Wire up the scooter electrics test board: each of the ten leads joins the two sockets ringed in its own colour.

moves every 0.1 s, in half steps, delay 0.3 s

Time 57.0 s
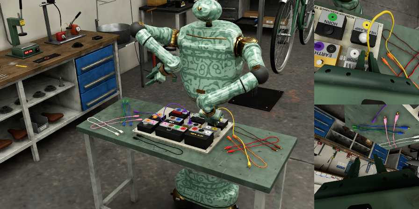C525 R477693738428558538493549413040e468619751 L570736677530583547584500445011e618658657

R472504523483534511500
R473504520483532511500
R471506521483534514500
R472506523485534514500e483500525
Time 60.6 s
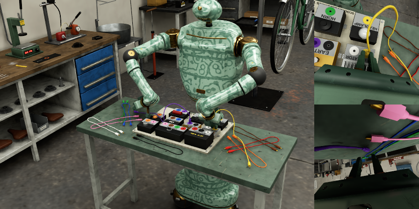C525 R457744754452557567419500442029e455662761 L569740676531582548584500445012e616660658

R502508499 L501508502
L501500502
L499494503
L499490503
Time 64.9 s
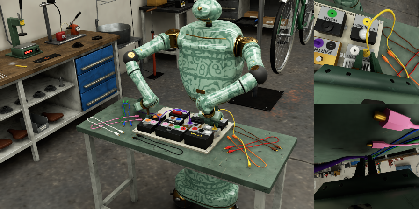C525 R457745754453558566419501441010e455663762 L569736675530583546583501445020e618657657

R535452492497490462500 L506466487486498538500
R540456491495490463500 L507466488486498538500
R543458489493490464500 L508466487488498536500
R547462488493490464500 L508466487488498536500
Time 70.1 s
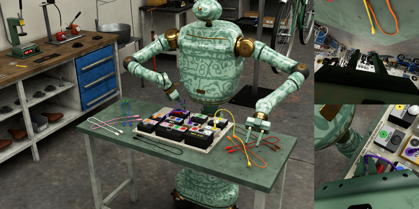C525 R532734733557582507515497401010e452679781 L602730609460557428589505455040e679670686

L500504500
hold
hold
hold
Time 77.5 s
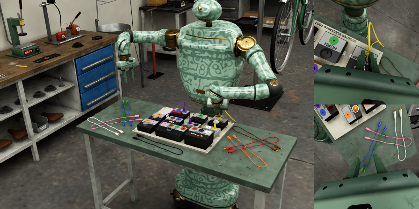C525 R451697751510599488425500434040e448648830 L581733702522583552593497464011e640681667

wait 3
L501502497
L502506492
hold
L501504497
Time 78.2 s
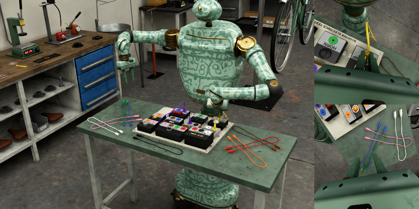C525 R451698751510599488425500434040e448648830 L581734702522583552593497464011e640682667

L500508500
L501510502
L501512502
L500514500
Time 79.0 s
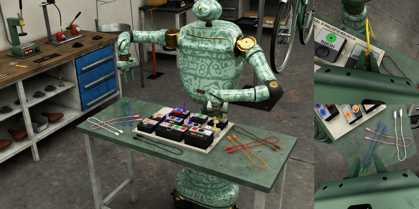C525 R451697751510599488425499434040e448648830 L581737701522582552593497464011e640683668

L500520500
L501524502
L503524501
L501520502
hold
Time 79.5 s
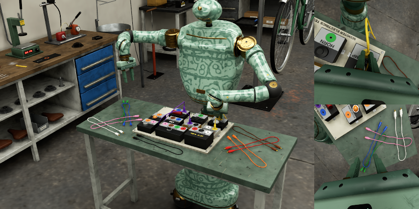C525 R451697751510599488425499434040e448648830 L580738701523582552593497464011e640684668

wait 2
L501508502
L501502502
L501496502
L500492500
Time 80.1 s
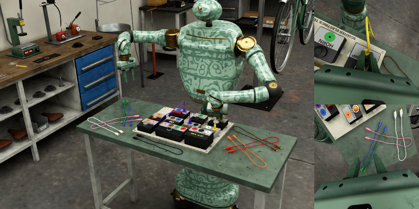C525 R451697751510599488425499434040e448648830 L580739701523582553593497464011e640684668

hold
hold
L500492500500500500510
L500492500500500500509
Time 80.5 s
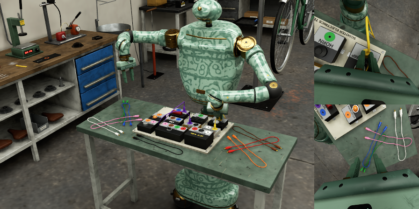C525 R451698751510599488425500434040e448649830 L581739701522583551593497464011e640684668

hold
hold
L502498499
L501486497
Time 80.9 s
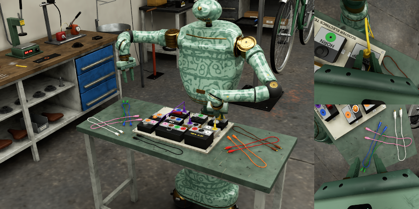C525 R451697751510599488425499434040e448648830 L580738701522583551593498464020e640684668

L501470494
L502452489499494498500
L505442482496484498520
L506442477493472497500
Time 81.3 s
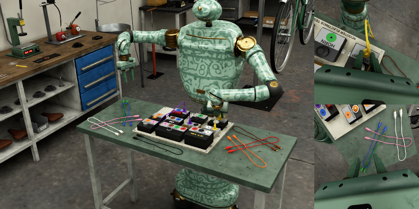C525 R451697751510599488425500434040e448648830 L580736701522583551593497464020e640683668

L508448476491466497500
L511450474490464495500
L514452470490462495500
L514456467491462497500
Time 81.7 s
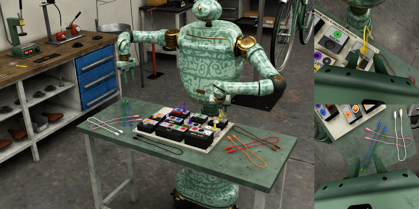C525 R451698751510599488425500434040e448648830 L581724696516585550598495478040e644675665

L518458465491462497500
L519460464490462495500
L521460463490462495500
L523464461492464495500
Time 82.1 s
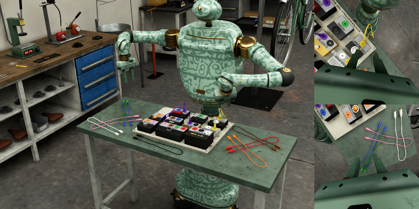C525 R451698751510599488425500434040e448648830 L584715690505589546599491507040e653666665

L523466459491462497500
L524468456490462495500
L527470457490462495500
L527472454490464495500
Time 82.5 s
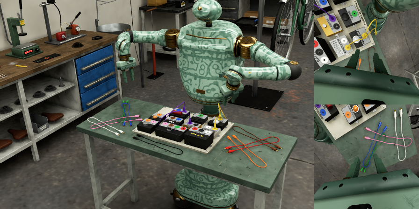C525 R451698751510599488425500434040e448648830 L589707681496592540593489535040e662659668

L527476454490464495500
L529478453490462495500
L531480452490462495500
L532482450490462495500
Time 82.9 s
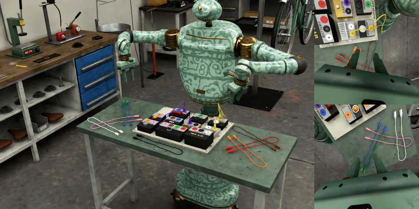C525 R451697751510599488425500434040e448648830 L594700671490595530579490560040e669654673

L532488450490462495500
L531492449488464496500
L531496449489464498500
L531504452491464497500
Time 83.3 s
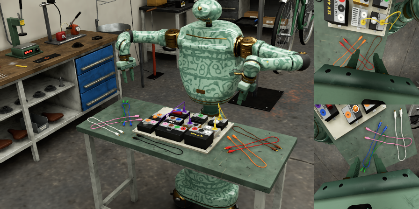C525 R451697751510599488425500434040e448648830 L601697661486597519559493581040e675650677

L528510458491468497500
L517508475493482497500
hold
hold
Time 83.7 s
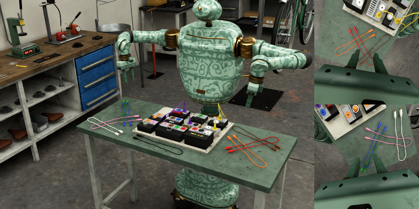C525 R451697751510599488425500434040e448648830 L607697650486599508535498594040e678649680

hold
hold
L500500500
R500508500e499508498 L500508500e498510497
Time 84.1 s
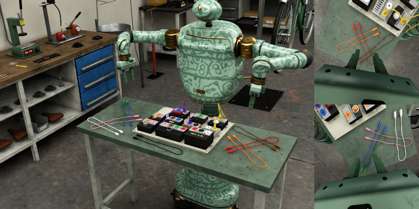C525 R451698751510599488425500434040e448648830 L608697648486599505530500595040e679649681

R500522500502500499500e498524497 L498522501e498526497
R500536500e498542497 L498536501e498540497
R499548498e496554498 L499548498502500499500e500552496
R500558500e497558499 L502556499e500554496
R500560500e498554501 L500560500e502548499
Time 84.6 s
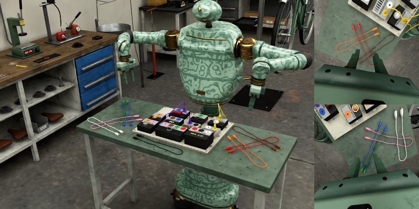C525 R451700751510599489425500434040e448651829 L608700648486599505530500595040e679651681

R500552500e498548501 L500554500e502544499
R500548500e497544499 L500548500e502542499
R500544500e498542501 L501542502e502540499
R501542502e498542501 L501542502e502538499
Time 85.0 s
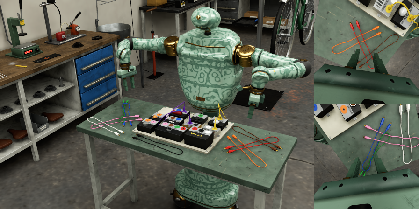C525 R451712751510599489425501434040e447662829 L608712648487599506530499595040e679662680

R501542502e498540501 L501542502e502536499
R501538502e498538501 L500538500e502534499
R501526502e498532501 L501526502e503528501
Re499518503 L501512502498500501500
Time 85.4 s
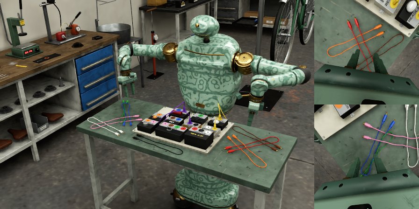C525 R451722751510599489425500434040e447672829 L608722648487599506530499595040e679671680

hold
L501498502
hold
hold
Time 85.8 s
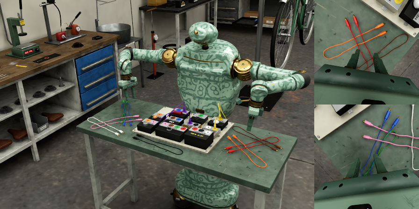C525 R451728751510599489425500434040e446678829 L608728648486599505530499595040e679676680

R500488486502500511500
R501476468504500524500
R503482446506500532500
R505496427508500535500
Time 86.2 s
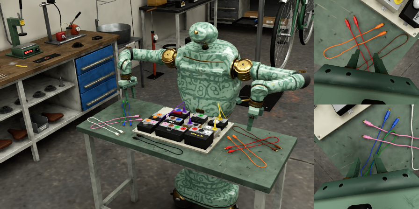C525 R451727751510599489425500434040e446678829 L608727648486599505530500595040e680676680

R509504415510500537500e473522367
R512504411510500537500e481482367
R512504409512500537500e491458361
R513506406517502537500e505444354
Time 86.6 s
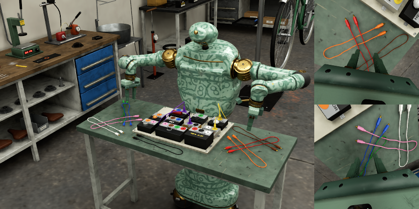C525 R451724740490599493426488433040e441689812 L608727648486599505530500595040e680676680

R513506403521502532500e524434349
R517506401523500528500e546430346
R521504400528498525500e565434351
R523502399530498521500e586442356
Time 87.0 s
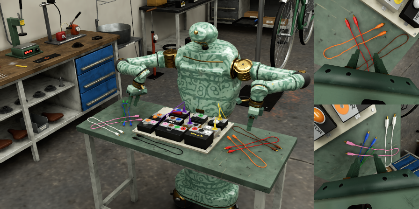C525 R454726720464593503431476432040e439681782 L608727648486599505530500595040e680676680

R524504401533498514500e604454366
R526506400535496510500e626470371
R526510407533494507500e631500386
R523514414531494504500
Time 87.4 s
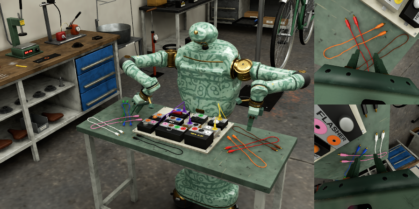C525 R458727699447582521436477427040e452667750 L608727648486599505530500595040e679676680

R520528432525494503500
R515540450522494500500
R510542472513494499500
R507538488
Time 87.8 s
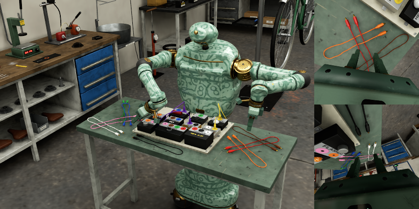C525 R463728679440570539439492421040e479666725 L608727648486599505530500595040e680676680

R501528497
R500516500
hold
hold
